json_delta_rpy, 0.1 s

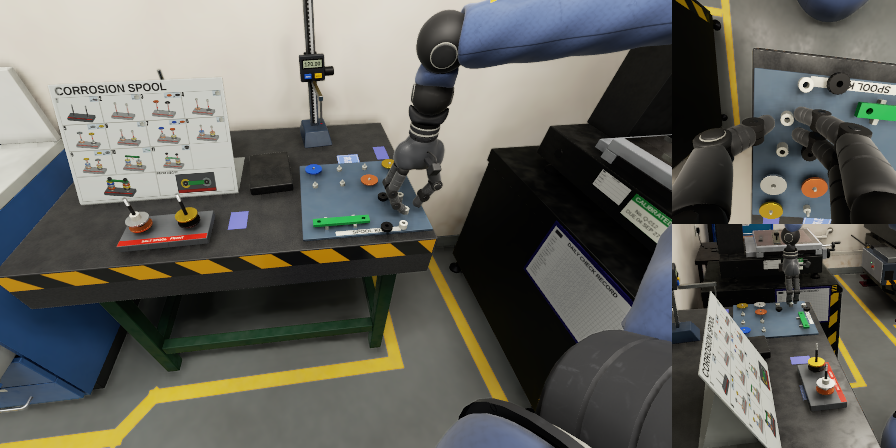R 608 -430 46, 0 0 -100, 23 97 0, 23, tips 0 -24 177, 15 22 178, -15 22 178. Base. Camera 130 -38 531, 67 -27 -69, -38 -93 0

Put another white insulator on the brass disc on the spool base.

{"arm": {"position": {"x": 0.0, "y": 0.6, "z": -3.9}}}
